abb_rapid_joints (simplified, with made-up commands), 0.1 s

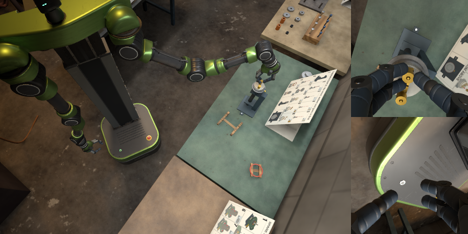R joints 101 -5 30 40 -41 95, 100 -252 403, -4 54 -84, -72 57 40, 29, tips 0 -24 145, 12 23 147, -12 23 146. L joints 67 50 70 11 -81 166, 376 852 1023, 1 0 -100, 64 77 1, 7, tips 0 13 146, 12 -10 147, -12 -11 147. Torso joints 580. Base. Camera 788 141 2042, -37 15 -92, 41 91 -2
T_ROB_R: MoveAbsJ [101.4,-5.2,30.4,39.6,-40.6,95.3], v10, fine, tool0;
T_ROB_R: g_MoveTo 29.4;
T_ROB_R: Set_thumb [0.0,-23.8,144.8];
T_ROB_R: Set_index [11.5,22.7,146.5];
T_ROB_R: Set_middle [-11.5,22.5,146.3];
T_ROB_L: MoveAbsJ [66.6,49.8,70.3,10.9,-81.1,165.5], v10, fine, tool0;
T_ROB_L: g_MoveTo 6.8;
T_ROB_L: Set_thumb [0.0,13.5,146.0];
T_ROB_L: Set_index [11.5,-10.3,147.2];
T_ROB_L: Set_middle [-11.5,-10.6,146.9];
Set_torso [579.6];
Set_base [0.0,0.0,0.0];

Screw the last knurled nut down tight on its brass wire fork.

T_ROB_R: MoveAbsJ [101.4,-5.3,30.4,39.6,-40.6,95.3], v10, fine, tool0;
T_ROB_R: g_MoveTo 28.9;
T_ROB_R: Set_index [11.5,22.8,146.5];
T_ROB_R: Set_middle [-11.5,22.6,146.2];
T_ROB_L: MoveAbsJ [67.8,50.3,69.1,18.7,-82.8,154.5], v400, fine, tool0;
T_ROB_L: g_MoveTo 0.0;
T_ROB_L: Set_thumb [0.0,8.5,144.0];
T_ROB_L: Set_index [11.5,-8.3,146.2];
T_ROB_L: Set_middle [-11.5,-9.6,145.9];
Set_base [0.0,-0.1,0.0];
